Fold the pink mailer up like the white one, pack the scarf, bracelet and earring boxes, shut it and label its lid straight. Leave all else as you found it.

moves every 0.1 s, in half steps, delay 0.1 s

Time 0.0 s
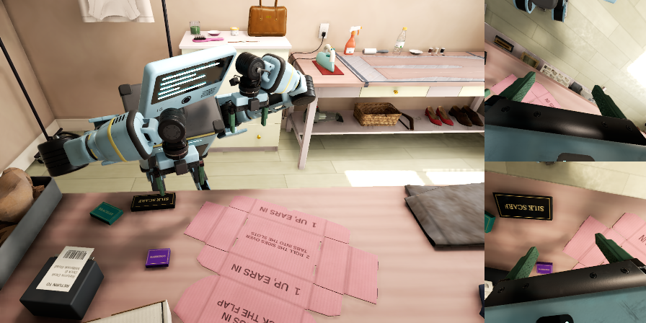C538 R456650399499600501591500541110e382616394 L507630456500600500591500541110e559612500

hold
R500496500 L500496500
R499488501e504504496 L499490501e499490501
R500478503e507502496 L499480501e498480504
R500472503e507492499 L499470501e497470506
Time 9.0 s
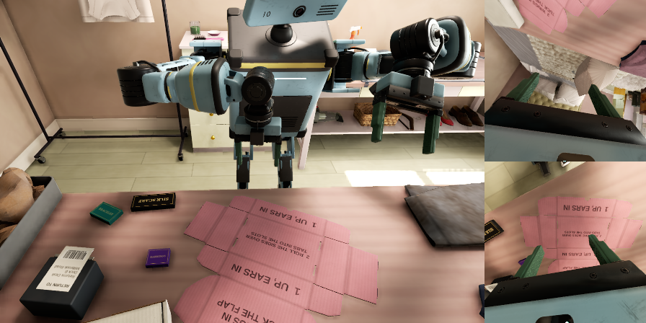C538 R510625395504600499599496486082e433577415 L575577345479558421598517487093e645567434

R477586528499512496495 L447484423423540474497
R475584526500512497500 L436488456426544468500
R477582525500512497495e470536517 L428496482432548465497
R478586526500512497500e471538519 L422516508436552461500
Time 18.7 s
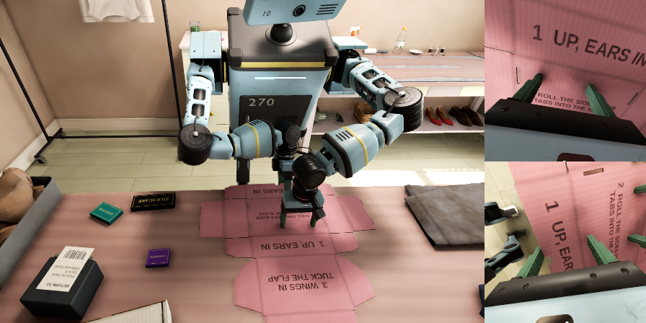C538 R539676425502596473507473404081e467618412 L546676386500600499400500493084e610590415

R502466484
R502462479500500500493
R502458476
R502458470497502500491
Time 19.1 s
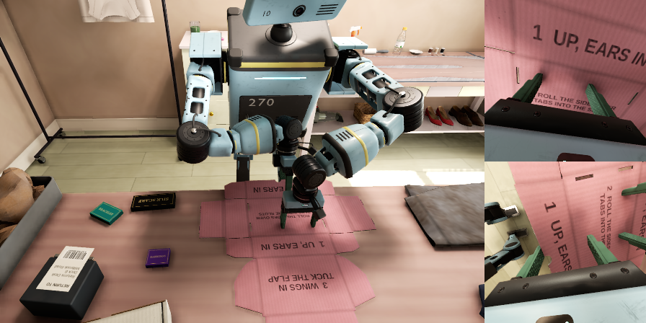C538 R539669423502596474508474404077e466614410 L546676385500600499400500493085e610590415

R502462468496502498500
R503468462493502498492
R504472458487500498500
R503478456480500499493
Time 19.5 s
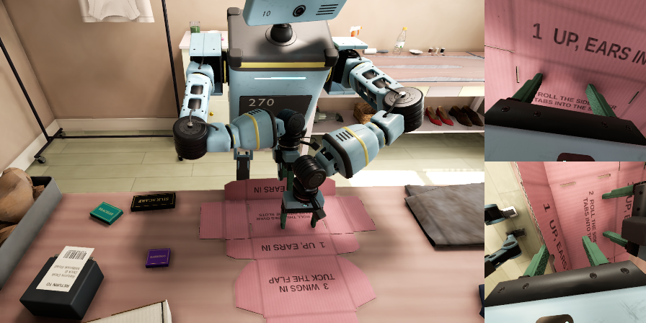C538 R539662417502596471507471405063e465609409 L546676385500600499400500493085e610590415

R504486458477502499500
R503494459476502498492
R503502459476500498500
R501508463479500498495
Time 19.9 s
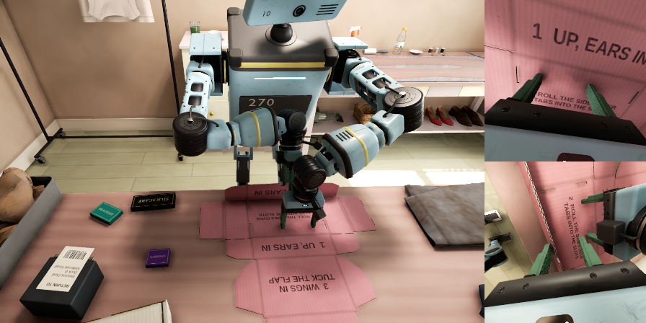C538 R540660409503590456506456411050e466607408 L546676385500600499400500493085e610590415

R501516469480500499500
R502518473482500498497
R501520480486500500500
R500518486490500498500
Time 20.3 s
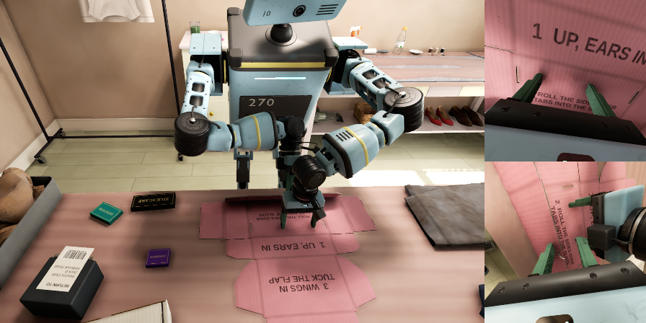C538 R541662403504583444506444417042e467608409 L546676385500600499400500493085e610590415

R500514492494500500500
R500508497500500500506
R498496507508500500500
R498484518516500502513
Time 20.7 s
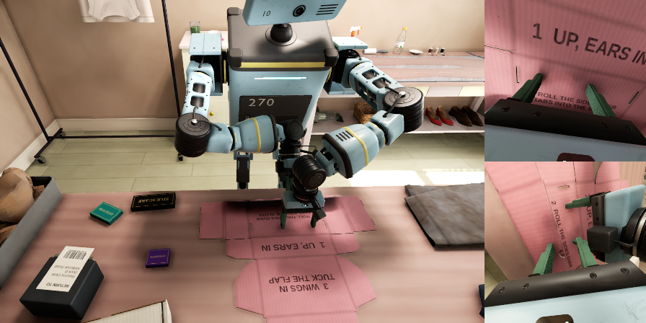C538 R541664402504582442506442419047e466608409 L546676385500600499400500493085e610590415

R498478530521500502500
R499482540528500501508 L501512504
R497492541530500502500 L504494504
R496498539527500502500 L508470506
